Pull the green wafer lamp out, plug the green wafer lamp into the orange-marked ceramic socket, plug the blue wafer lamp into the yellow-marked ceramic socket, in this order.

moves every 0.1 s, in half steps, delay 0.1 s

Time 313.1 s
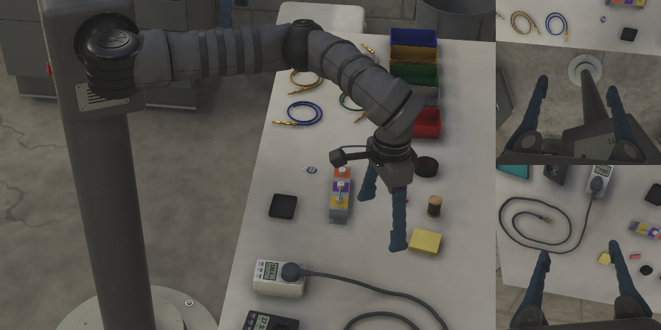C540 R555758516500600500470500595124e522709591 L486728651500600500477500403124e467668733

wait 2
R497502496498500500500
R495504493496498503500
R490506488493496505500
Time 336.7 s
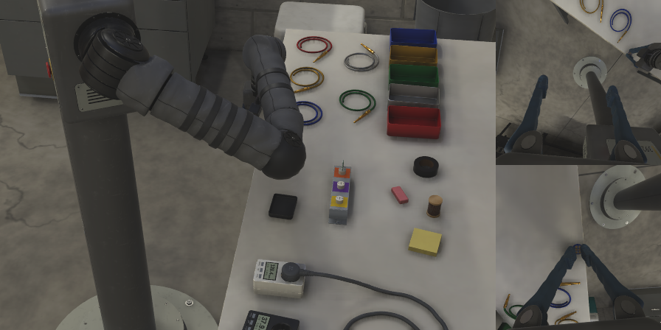C540 R504811643501600500400501509010e510752560 L469728706500600500522500402124e422678773

R494510499
R490508500
R484506501
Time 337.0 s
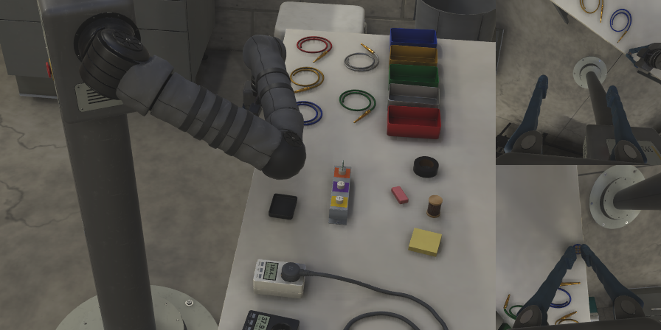C540 R504811643500600500400500509010e510752560 L469728706500600500522500402124e422678773

R482504501
R484504501
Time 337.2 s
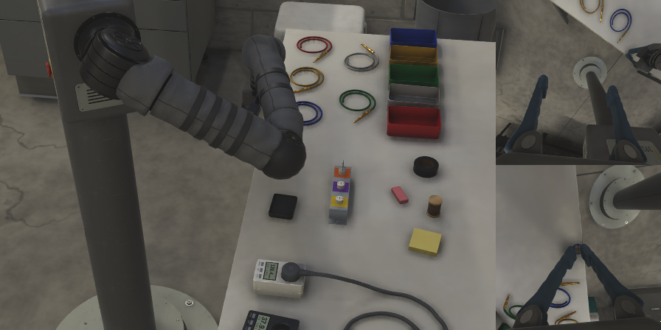C540 R503811643500600500400500509010e511752561 L469728706500600500522500402124e422678773

hold
R492504500
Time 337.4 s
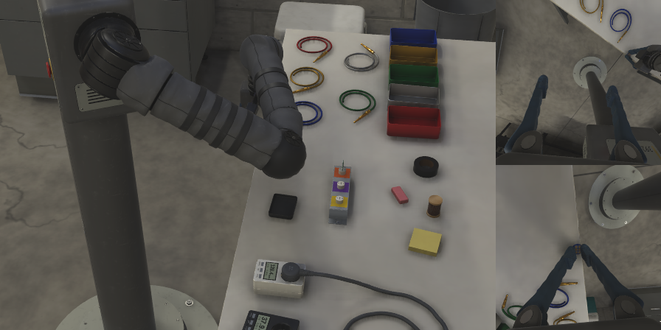C540 R502811643500600500400500509011e511752561 L469728706500600500522500402124e422678773

hold
hold
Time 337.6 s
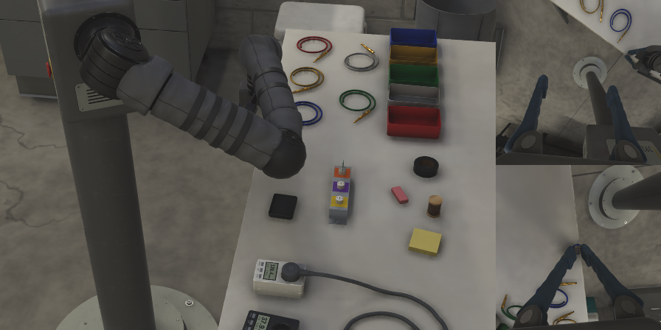C540 R501811644500600500400500509011e511752561 L469728706500600500522500402124e422678773

hold
hold
hold
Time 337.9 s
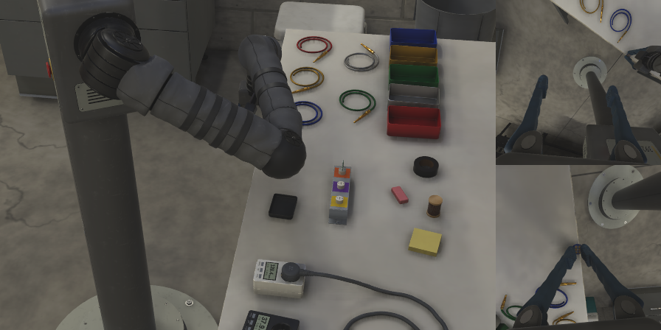C540 R501811644500600500400500509011e511752561 L469728706500600500522500402124e422678773

R496504499
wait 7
R498498500
R496494501500500500500
R494486501499500494500
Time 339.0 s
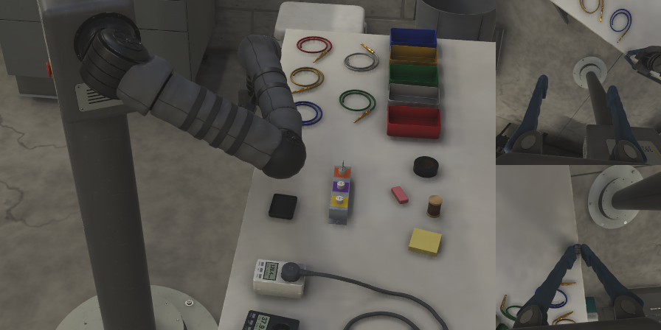C540 R501811644500600500400500509011e511752561 L469728706500600500522500402124e422678773

R492478501499502484500
R484474503496502466500
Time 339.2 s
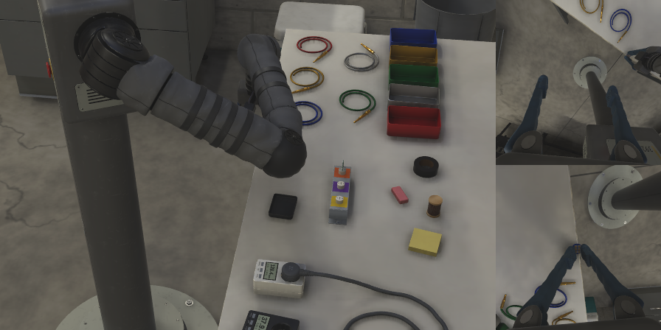C540 R500810644501600500400501509011e511752561 L469728706500600500522500402124e422678773

R476474504494502448500
R471476508492504434500
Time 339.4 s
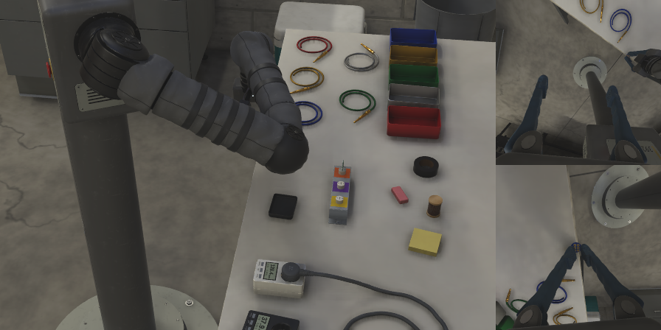C540 R499808644508600499401508510011e512750563 L469728706500600500522500402124e422678773

R471480510490504429500
R477488508490504425500e526396690
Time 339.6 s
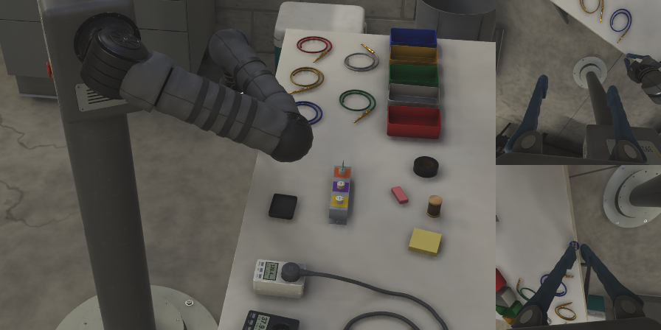C540 R497806644525597497404526510011e515746570 L469728706500600500522500402124e422678773

R487500505490504425500e503382721
R498510498490504425500e468388740
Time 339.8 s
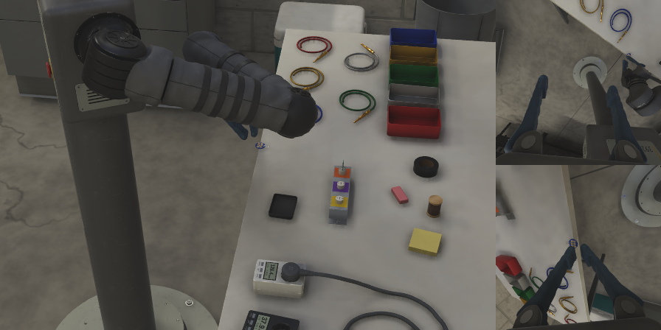C540 R494805645545589494412546510011e517739585 L469728706500600500522500402124e422678773

R506516497489504429500e431412735
R509516496491504441500e417444693
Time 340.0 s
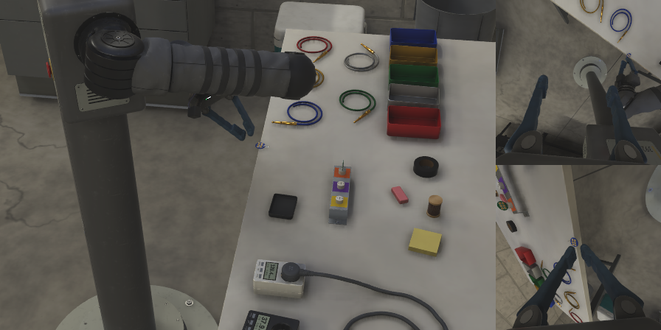C540 R493805645564577492424564510011e516729604 L469728706500600500522500402124e422678773

R510514498494504456500e424472637
R507510497497504474500
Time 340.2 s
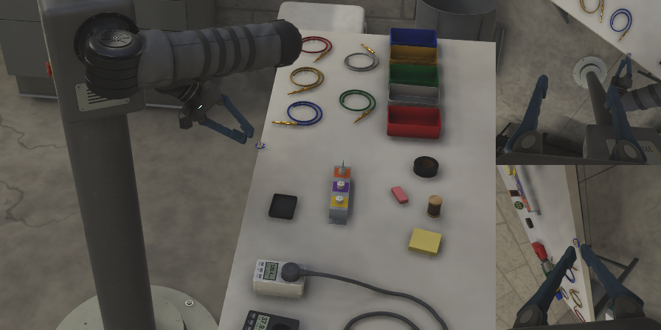C540 R494807645578562490438578508011e509723623 L469728706500600500522500402124e422678773

R506506499
hold
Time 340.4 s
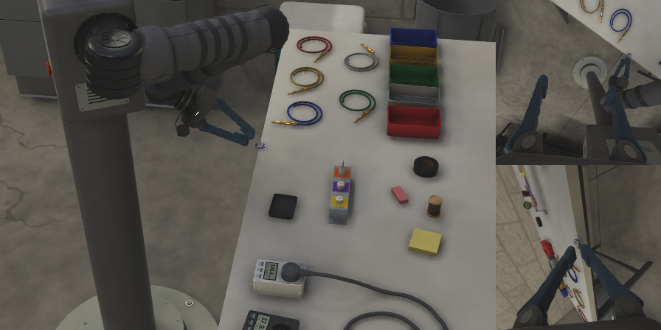C540 R495808645583554489447584508011e503722631 L469728706500600500522500402124e422678773

hold
hold
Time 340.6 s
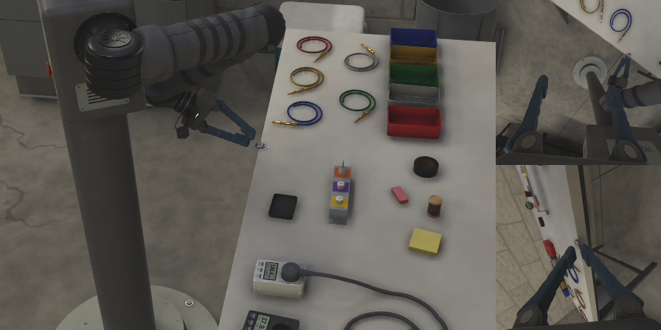C540 R495808645584553488448585508011e502722632 L469728706500600500522500402124e422678773

R498502500500500502509
hold
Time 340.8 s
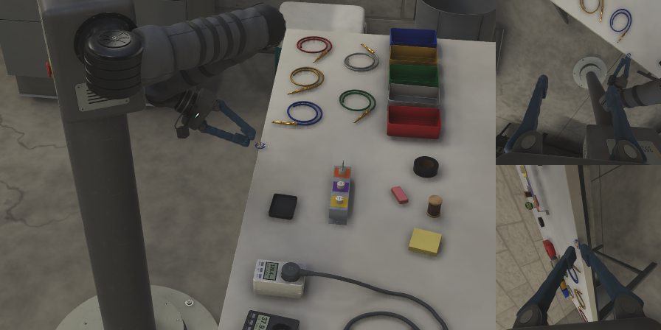C540 R495808645584553488448585508011e502722632 L469728706500600500522500402124e422678773

hold
R500500500
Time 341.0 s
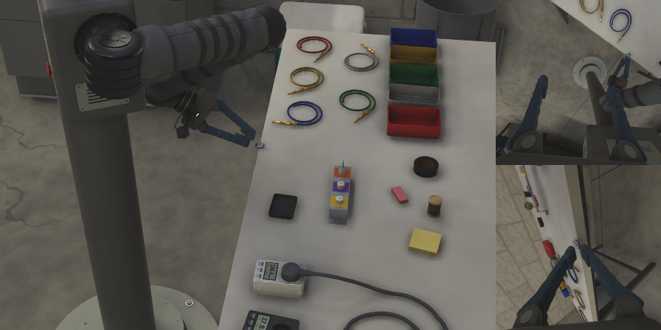C540 R495808645584553488447585508011e503722632 L469728706500600500522500402124e422678773

hold
hold
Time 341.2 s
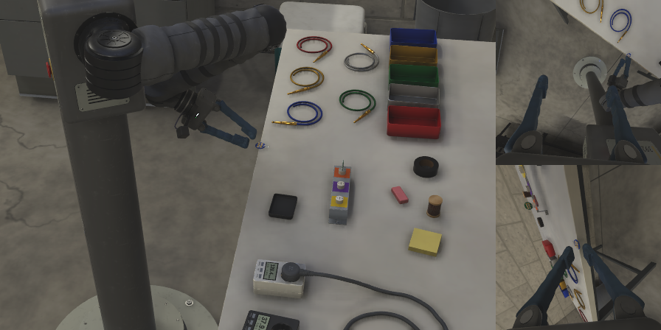C540 R495808645584553488447585508020e503722632 L469728706500600500522500402124e422678773

R502500500
R510510498498502500500
R518518497
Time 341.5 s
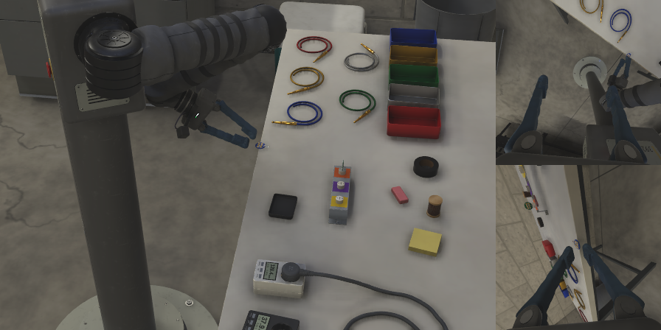C540 R495808645584553488447585508020e503722632 L469728706500600500522500402124e422678773

R522522496
R522516496
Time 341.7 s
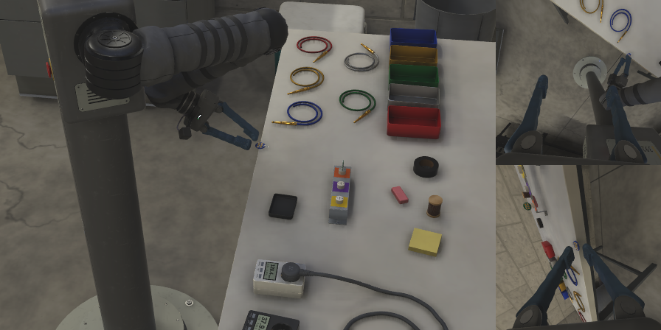C540 R497810645583553487447585508020e504723630 L469728706500600500522500402124e422678773

R520510496
R520504496e517512470
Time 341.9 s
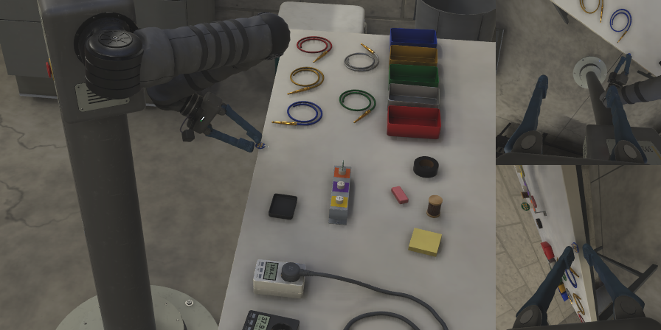C540 R499811644583553487447585508020e505725628 L469728706500600500522500402124e422678773

R516500497
R512496498
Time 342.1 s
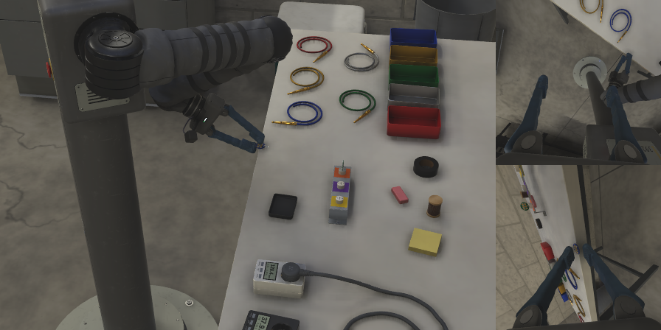C540 R500812644583554487447584508020e506726626 L469728706500600500522500402124e422678773

R506492499
R502490500
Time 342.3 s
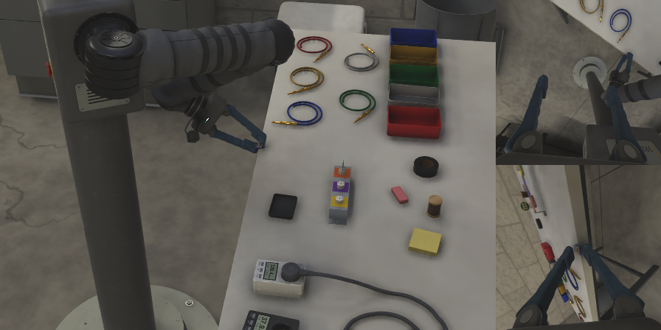C540 R501811644583554487447584508020e507726624 L469728706500600500522500402124e422678773

R502488500
R500488500
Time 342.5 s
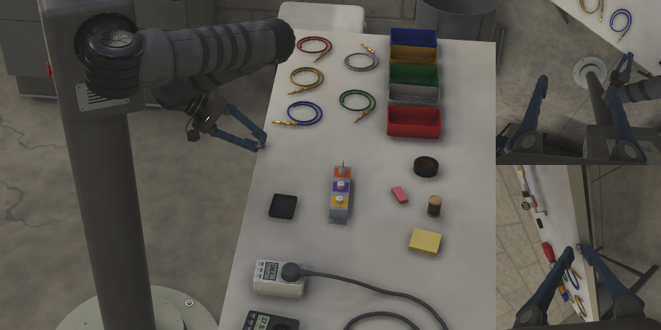C540 R501811644583554487447584508020e507725624 L469728706500600500522500402124e422678773

hold
R500494500
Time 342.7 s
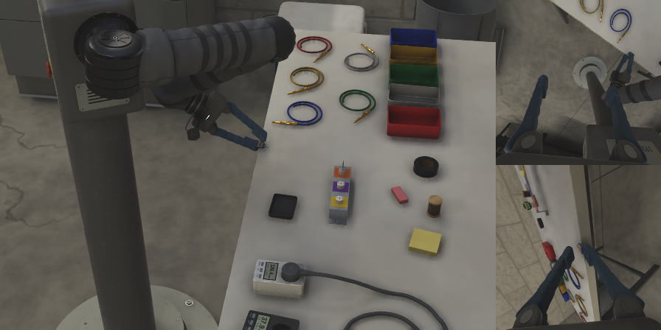C540 R502810644583554487447584508020e507724624 L469728706500600500522500402124e422678773

hold
R500498500
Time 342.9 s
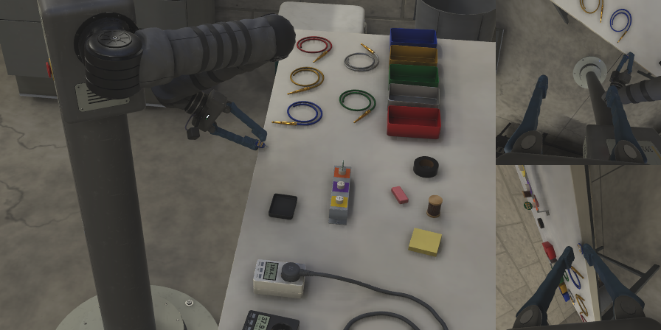C540 R502809644583554487447584508020e507724625 L469728706500600500522500402124e422678773

hold
hold
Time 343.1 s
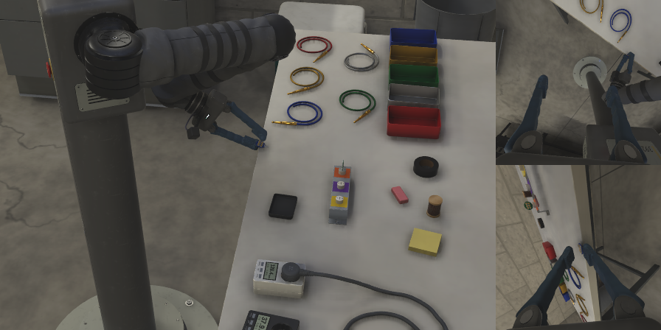C540 R502809644583554487447584508020e507724625 L469728706500600500522500402124e422678773

hold
R500500500500500500481
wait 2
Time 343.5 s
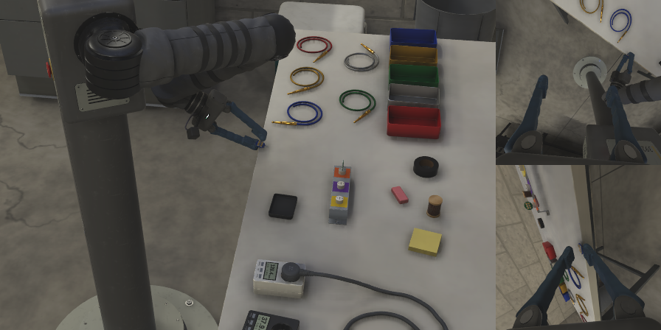C540 R502809644583553487447584508020e507723625 L469728706500600500522500402124e422678773

hold
hold
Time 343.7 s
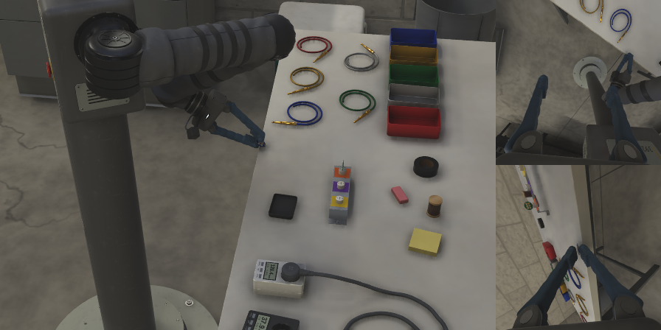C540 R502809644583554487447584508003e507723625 L469728706500600500522500402124e422678773

hold
R504492499500500502500
R508480499501500504500
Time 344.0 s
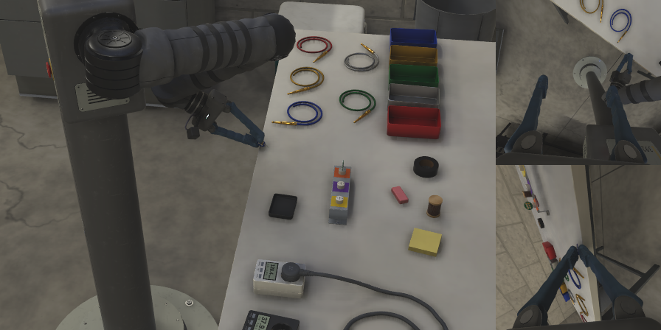C540 R502809644583553487447584508002e507723625 L469728706500600500522500402124e422678773

R520464490504500509500
R535450479505500517500
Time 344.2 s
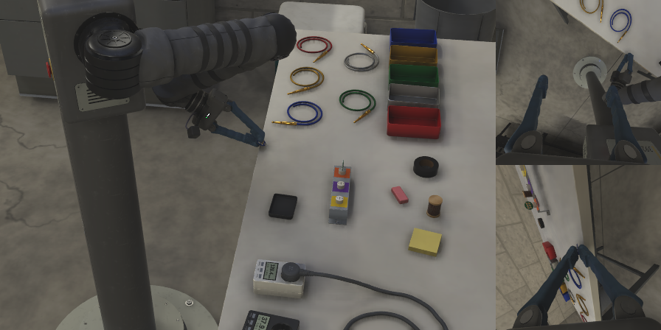C540 R502808644583554487446584508002e508722624 L469728706500600500522500402124e422678773

R549444460507498527500
R561446444509498535500
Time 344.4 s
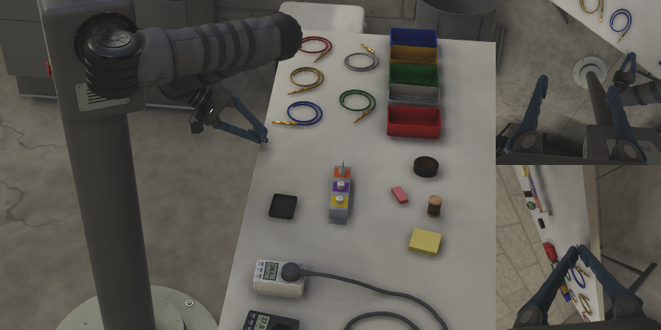C540 R504804643581558488443582509002e512720617 L469728706500600500522500402124e421678773

R568450428511498539500
R574450419512498541500
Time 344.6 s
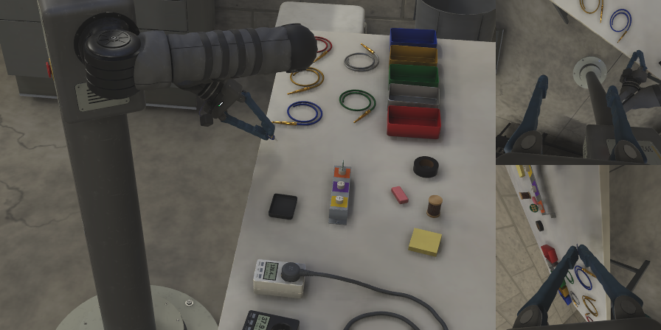C540 R509799639574566489435575510002e519719600 L469728706500600500522500402124e421678773

R579448412514496544500
R582448407515496546500
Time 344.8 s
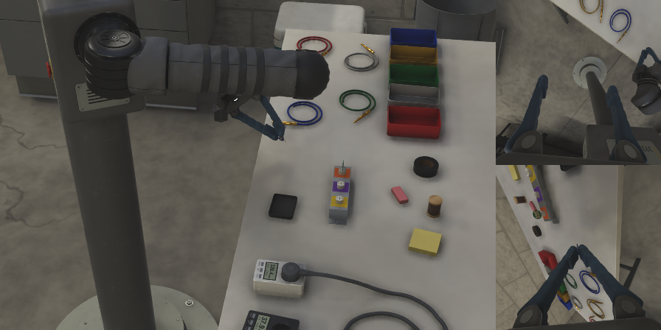C540 R515795632565575491426566513002e522720577 L469728706500600500522500402124e421678774

R584450405515496546500
R578460398515496546500
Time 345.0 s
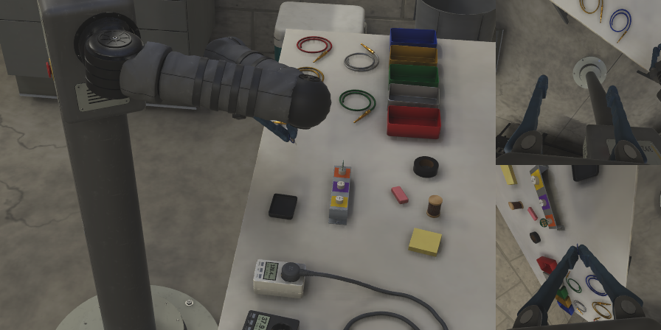C540 R521791625554584494417555514002e520719554 L469728706500600500522500402124e421678774

R571476391515496546500
R563492382515496546500
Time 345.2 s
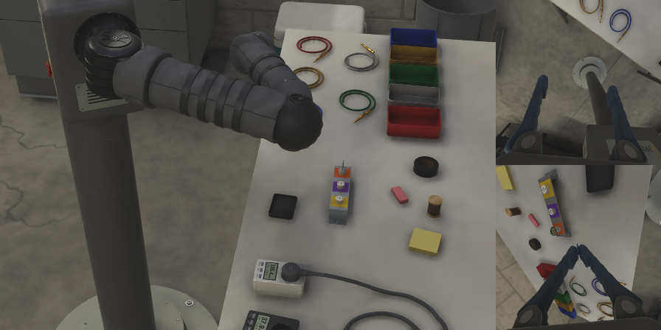C540 R528788617543590498411542516002e514717536 L469728706500600500522500402124e421678773

R558502377514496544500
R554508376512496542500
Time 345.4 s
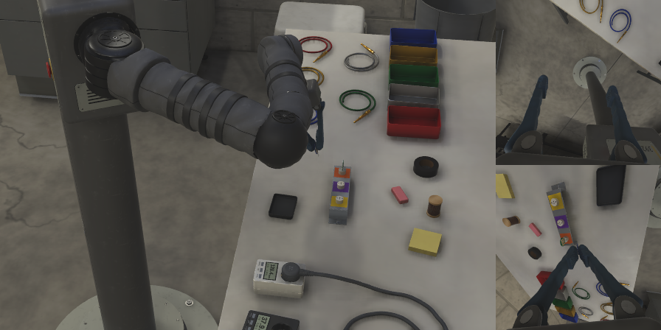C540 R534786607530595502406529516002e506715523 L469728706500600500522500402124e421678773

R549512381512496541500
R539520407508498531500
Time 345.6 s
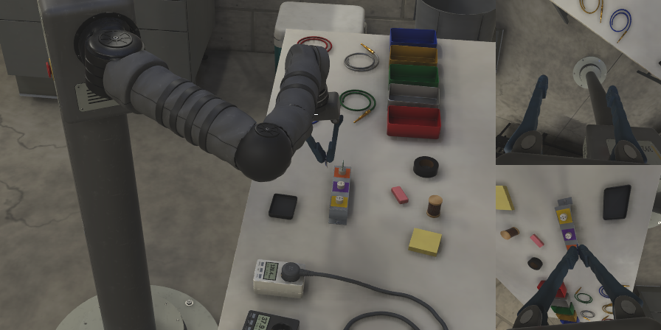C540 R539787597517598506403516516002e500715514 L469728706500600500522500402124e421678773

R526528436506498521500
R514530467
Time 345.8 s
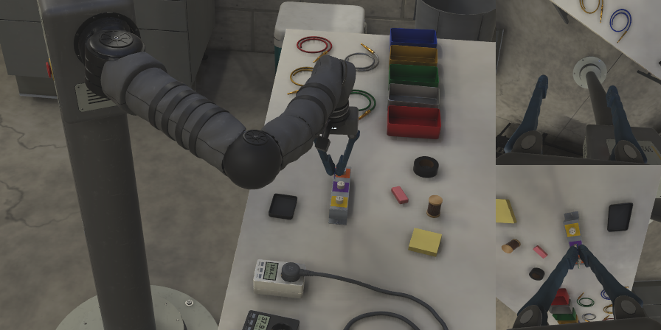C540 R543788587506599509401505516002e496714510 L469728706500600500522500402124e421678773

R505528485
R501520496500500502500
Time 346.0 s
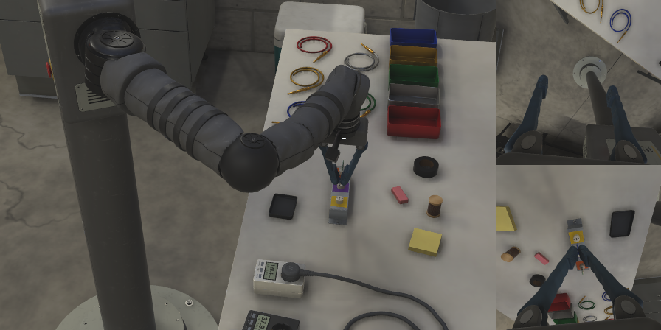C540 R544791584502599510401500515002e495715510 L469728706500600500522500402124e422678773

R500514500
R500508500500500500500
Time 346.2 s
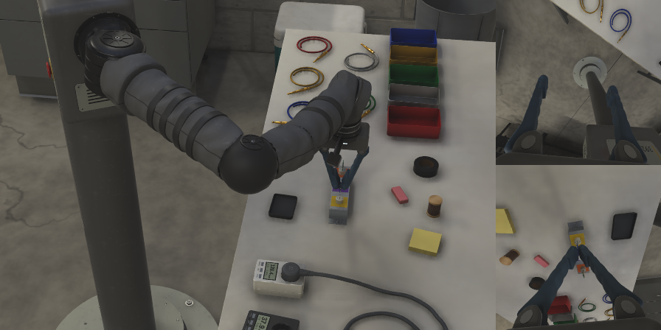C540 R544793583502599510401500515002e495716510 L469728706500600500522500402124e422678773

R500506500
hold
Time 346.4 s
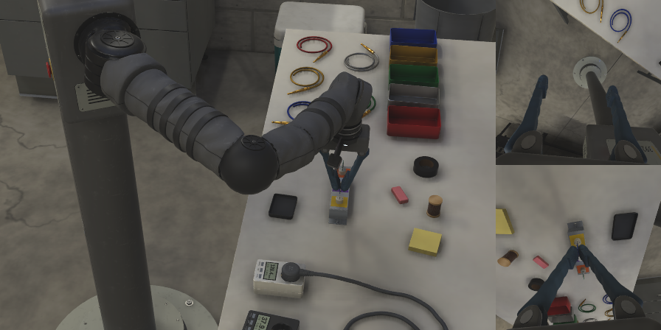C540 R544794583501599511401500515002e495716510 L469728706500600500522500402124e422678773

hold
hold
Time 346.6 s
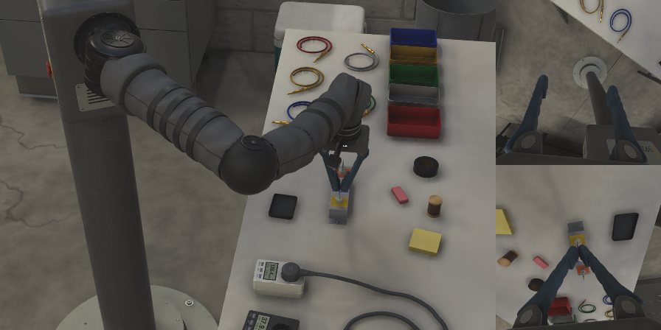C540 R544794583502599510401500515002e495716510 L469728706500600500522500402124e422678773

hold
R500504500
R500506500498500500500
R500508500
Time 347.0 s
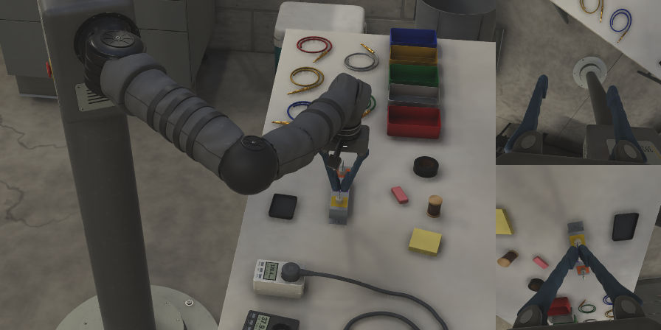C540 R544794583502599510401500515002e495716510 L469728706500600500522500402124e422678773

R500506500
R500508500
